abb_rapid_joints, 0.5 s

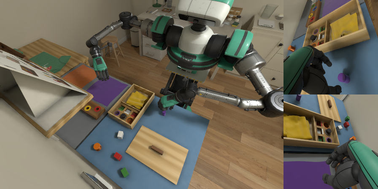R joints 91 104 -87 106 122 -67 -62, 378 -439 949, 0 -1 -100, 56 83 -1, 21, tips 15 29 125, 21 65 126, 4 65 125, -13 65 122, -28 67 110. L joints 77 48 -89 130 59 -52 19, 350 -5 866, 1 0 -100, -39 92 -1, 32, tips 15 -15 125, 15 -79 125, 6 -44 74, -10 -40 66, -21 -39 60. Torso joints 239. Base. Camera 794 120 1534, -53 -35 -77, -52 85 -3
T_ROB_R: MoveAbsJ [91.3,104.3,-86.8,106.0,122.1,-66.8,-61.9], vmax, fine, tool0;
T_ROB_R: g_MoveTo 21.4;
T_ROB_R: Set_thumb [14.8,28.7,124.6];
T_ROB_R: Set_index [20.9,65.3,125.9];
T_ROB_R: Set_middle [3.9,65.0,125.2];
T_ROB_R: Set_ring [-12.6,65.3,121.9];
T_ROB_R: Set_little [-27.8,67.5,109.6];
T_ROB_L: MoveAbsJ [77.2,48.2,-89.1,130.3,58.7,-52.2,19.3], vmax, fine, tool0;
T_ROB_L: g_MoveTo 31.5;
T_ROB_L: Set_thumb [14.7,-14.6,124.8];
T_ROB_L: Set_index [14.6,-78.7,125.3];
T_ROB_L: Set_middle [6.0,-43.6,74.0];
T_ROB_L: Set_ring [-9.9,-40.4,66.0];
T_ROB_L: Set_little [-21.2,-38.9,59.6];
Set_torso [239.0];
Set_base [0.0,0.0,0.0];

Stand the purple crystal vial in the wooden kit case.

T_ROB_R: MoveAbsJ [91.2,104.3,-86.9,105.9,122.1,-66.8,-62.0], vmax, fine, tool0;
T_ROB_R: g_MoveTo 21.3;
T_ROB_R: Set_thumb [14.9,28.1,124.5];
T_ROB_R: Set_index [21.0,65.2,125.9];
T_ROB_R: Set_middle [3.9,64.6,125.4];
T_ROB_R: Set_ring [-12.6,64.6,121.9];
T_ROB_R: Set_little [-27.8,67.6,109.6];
T_ROB_L: MoveAbsJ [72.4,47.1,-92.7,126.6,51.8,-47.7,19.2], vmax, fine, tool0;
T_ROB_L: g_MoveTo 6.5;
T_ROB_L: Set_thumb [15.7,-30.4,124.8];
T_ROB_L: Set_index [15.7,-60.8,125.8];
T_ROB_L: Set_middle [6.0,-43.6,74.1];
T_ROB_L: Set_little [-20.9,-38.8,59.7];
Set_base [-0.1,0.0,0.0];
